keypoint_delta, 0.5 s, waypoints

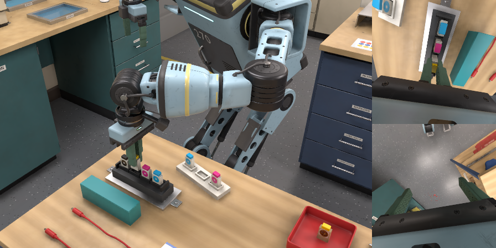R -176 514 1273, 0 100 0, 53 0 -85, 110. L -132 639 772, 0 100 0, -59 0 -81, 11. Camera 724, 0 57 82, 100 0 0

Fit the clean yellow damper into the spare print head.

R500500500500500500500500500 L500510500507500509495500491
